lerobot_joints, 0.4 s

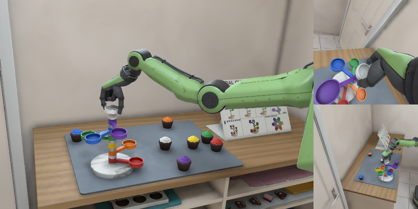R joints 67 1 45 -74 0, 773 -163 257, 0 0 -100, 100 -2 0, 35, tips 18 11 125, 15 78 125, 6 44 70, -10 43 62. Torso joints 800. Base. Camera 133 739 671, 42 -84 -34, -88 -46 5
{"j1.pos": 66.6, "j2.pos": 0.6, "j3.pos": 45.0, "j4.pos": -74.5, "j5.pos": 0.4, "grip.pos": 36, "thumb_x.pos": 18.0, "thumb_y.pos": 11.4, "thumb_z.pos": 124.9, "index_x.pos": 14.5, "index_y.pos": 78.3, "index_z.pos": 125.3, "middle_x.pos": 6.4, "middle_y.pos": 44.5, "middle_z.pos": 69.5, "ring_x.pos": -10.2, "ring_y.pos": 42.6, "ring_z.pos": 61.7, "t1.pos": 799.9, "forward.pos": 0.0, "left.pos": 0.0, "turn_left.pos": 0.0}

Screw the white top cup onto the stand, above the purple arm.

{"j1.pos": 66.6, "j2.pos": 0.7, "j3.pos": 45.0, "j4.pos": -74.5, "j5.pos": 0.4, "grip.pos": 43, "thumb_x.pos": 11.5, "thumb_y.pos": 7.7, "thumb_z.pos": 125.1, "index_x.pos": 20.7, "index_y.pos": 83.2, "index_z.pos": 125.5, "middle_x.pos": 6.4, "middle_y.pos": 44.5, "middle_z.pos": 68.7, "ring_x.pos": -10.2, "ring_y.pos": 42.6, "ring_z.pos": 61.8, "t1.pos": 799.9, "forward.pos": -0.1, "left.pos": 0.0, "turn_left.pos": 0.0}
